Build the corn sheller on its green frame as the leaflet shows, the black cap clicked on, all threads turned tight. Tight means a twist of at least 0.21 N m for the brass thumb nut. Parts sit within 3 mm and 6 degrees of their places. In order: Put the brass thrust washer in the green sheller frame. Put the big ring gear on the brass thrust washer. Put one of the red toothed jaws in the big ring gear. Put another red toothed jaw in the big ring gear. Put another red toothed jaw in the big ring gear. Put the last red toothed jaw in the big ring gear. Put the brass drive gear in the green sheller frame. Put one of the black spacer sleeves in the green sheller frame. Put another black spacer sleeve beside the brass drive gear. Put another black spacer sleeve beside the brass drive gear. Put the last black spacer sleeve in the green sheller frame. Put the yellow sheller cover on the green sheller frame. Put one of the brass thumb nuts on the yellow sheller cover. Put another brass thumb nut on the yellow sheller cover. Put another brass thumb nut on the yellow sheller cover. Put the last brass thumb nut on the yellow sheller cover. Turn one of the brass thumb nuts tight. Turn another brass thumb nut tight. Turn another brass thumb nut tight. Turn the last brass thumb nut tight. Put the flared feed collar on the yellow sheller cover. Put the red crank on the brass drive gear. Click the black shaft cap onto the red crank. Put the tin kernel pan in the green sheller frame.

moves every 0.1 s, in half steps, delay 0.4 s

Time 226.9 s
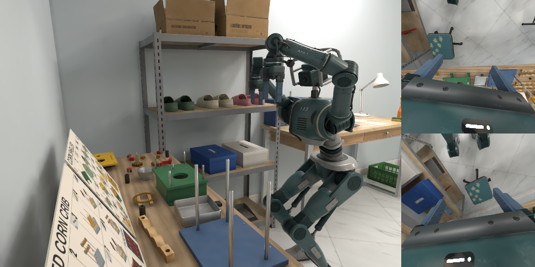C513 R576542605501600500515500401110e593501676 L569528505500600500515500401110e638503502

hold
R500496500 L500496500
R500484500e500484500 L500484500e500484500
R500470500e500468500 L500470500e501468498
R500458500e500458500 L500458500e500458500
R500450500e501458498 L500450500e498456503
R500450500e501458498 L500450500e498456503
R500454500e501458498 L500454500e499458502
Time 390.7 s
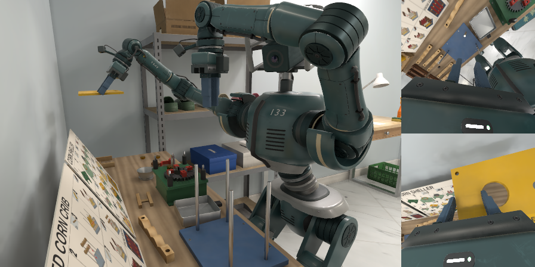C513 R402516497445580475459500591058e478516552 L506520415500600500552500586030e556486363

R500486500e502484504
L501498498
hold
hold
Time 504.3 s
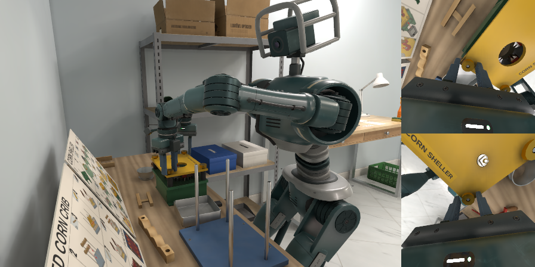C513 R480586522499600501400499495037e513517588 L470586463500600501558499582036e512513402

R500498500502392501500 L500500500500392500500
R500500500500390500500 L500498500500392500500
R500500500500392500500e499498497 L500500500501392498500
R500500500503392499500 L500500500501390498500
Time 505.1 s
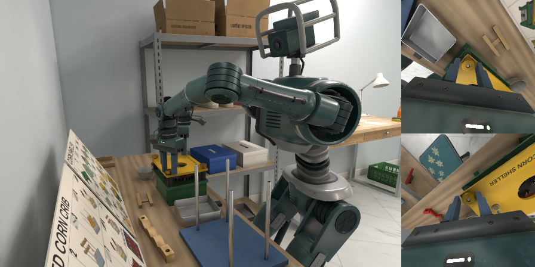C513 R480586522499600500512500401037e513518588 L470586463500600501415500552036e513506406

R500500500500478500500 L500500500501476498500
L498500499500496500500
R500500500500500500477 L500500500500502500477
hold
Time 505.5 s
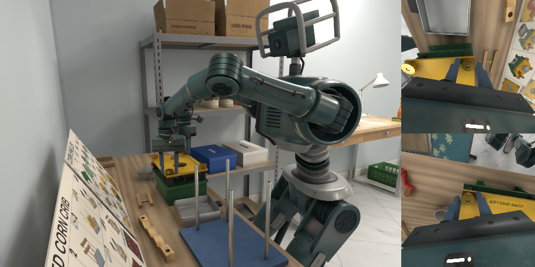C513 R480586522500600500577500436037e513519588 L470586463499600500402499480036e514501409

hold
hold
R500500500500508500500 L500500500500508500500
R500500500500546500500 L500500500499546502500
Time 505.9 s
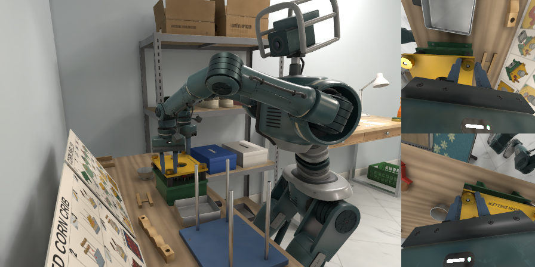C513 R480586522500600500580500440028e513519589 L470586463500600500403500475028e514501409

R500500500500586500500e499492497 L500500500499586502500
R500500500500606500500 L500500500499604502500
R500500500500608500500 L500500500499608502500
R500500500498608499500 L500500500499610502500
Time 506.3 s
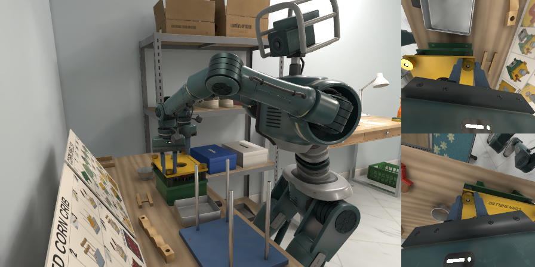C513 R480586522500600500575500434026e513519589 L470586463500600500402500482027e514501409

R500500500497610501500e502496501 L500500500500610500500
R500500500499610502500 L500500500500608500500
R500500500499610502500 L500500500500608500500
R500500500497610501500e502498501 L500500500499610502500
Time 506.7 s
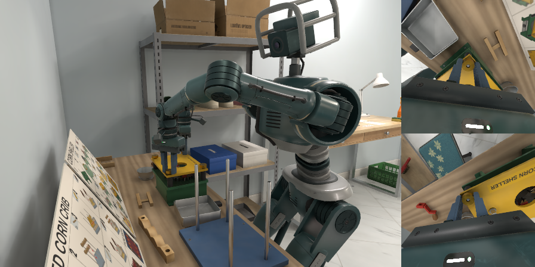C513 R480586522500600501508501400026e513518588 L471586463500600500417500556027e513505406

R500500500497608501500 L499500502499610502500
R500500500499608502500 L499500502500608500500
R500500500499610502500e500496500 L499500502500608500500e499510497
R500500500499610502500 L499500502500610500500
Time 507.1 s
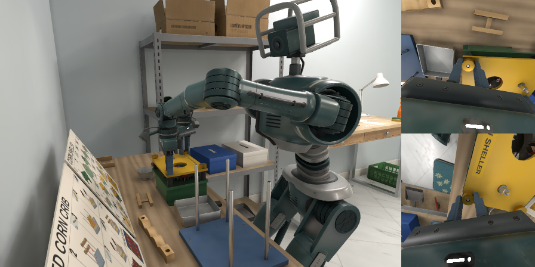C513 R480586522500600501432500427026e512518588 L471586463500600500485500599027e512510404

R500500500499608502500 L499500502499610502500
R502500501499610502500e502496501 L499500502501610503500
R502500501499610502500 L499500502502610501500
R502500501500610500500 L499500502500610500500
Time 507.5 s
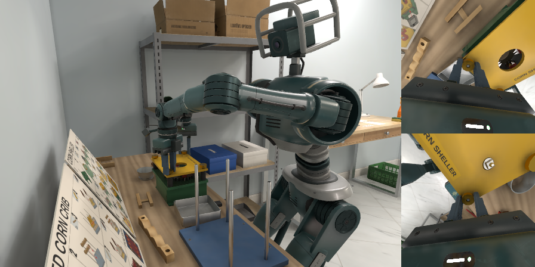C513 R480586522500600501400500500026e512517588 L471586463500600500562499578027e512513403

R502500501500608500500e499494497 L499500502499608502500
R502500501498610499500 L499500502499610502500
R500500500498612499500 L500500500500612500500e501502498
R498500499500612500500 L498500499500612500500
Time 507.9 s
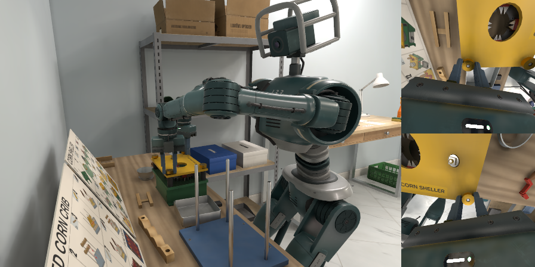C513 R480586522500600501432499573026e512517588 L470586463501600500600499507027e512516402

R499500502500608500500 L498500499499608502500
R500500500500612500500e500494500 L499500502499610502500
R500500500500604500500 L501502503500604500500
R500500500500566500500 L500502500500566500500
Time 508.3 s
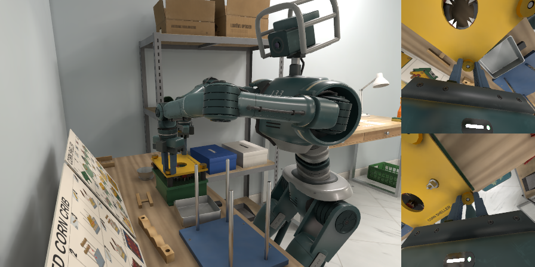C513 R480586522500600500507500600025e513516588 L471586463501600500573500432025e512518402

L500502500500526500500
R499502502500504500500
hold
R499502502500508500500 L502500501500506500500
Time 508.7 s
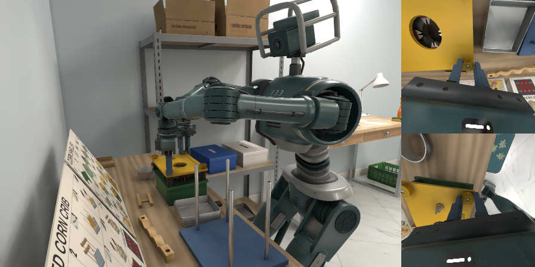C513 R480586522500600501574499567026e512516587 L470586463500600500507500400026e511519401

R499502502500544500500 L502500501500544500500
R500502500500584500500e499494497 L502500501500584500500
R502502501500604500500 L499502502500604500500
R500500500500600500500 L499502502500600500500
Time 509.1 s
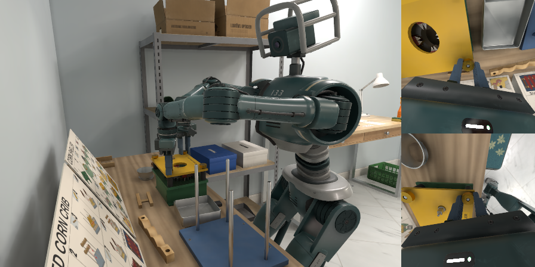C513 R480586522500600500577499564025e512516588 L470586463500600500502500400025e511519401

R502500501500562500500 L499500502500562500500
R500500500500524500500 L500500500500524500500
hold
hold
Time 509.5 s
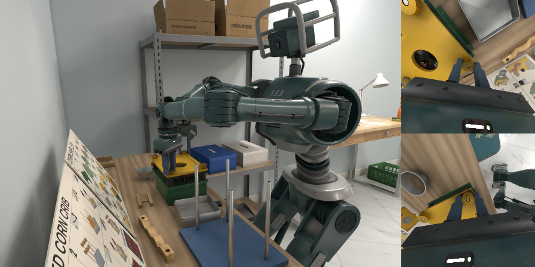C513 R480586522500600501600500510027e512515587 L470586463500600500446500416027e511521401

R500500500500500500513 L500500500500500500513
hold
hold
hold
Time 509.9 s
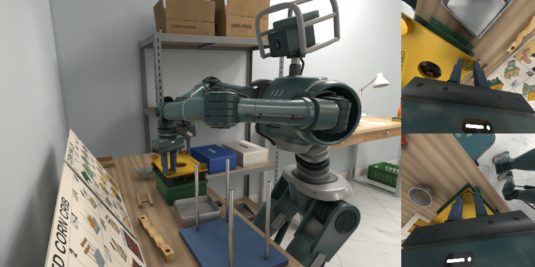C513 R480586522500600501600500491025e512515587 L470586463500600500431500428025e511522401

R500496500 L500496500
R500472500 L503476499
R497446501 L505452499
R486430501500498500500 L515430495
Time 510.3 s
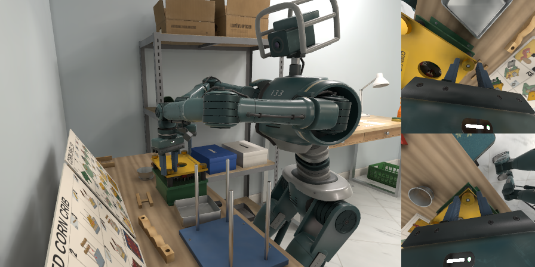C513 R480586522500600501600500491038e512515587 L470586463500600500431500428038e511522401

R468428502500496500500e501470491 L524420491
R440452504500494500500e487476478 L536420486
R415484505500490500540 L547428484e520454470
R404504506500488500540 L562450478e525464459
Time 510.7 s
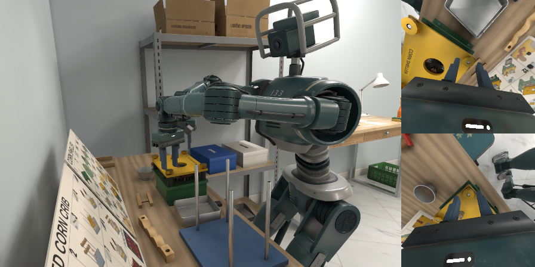C513 R479579522500600501600500491038e513513588 L471579463500600500431500428038e512519400

R404512506500488500540 L573474476e526478453
R409530504502488501540 L568490475
R418550505501488503537 L553498481
R430568505499488502500 L529502490
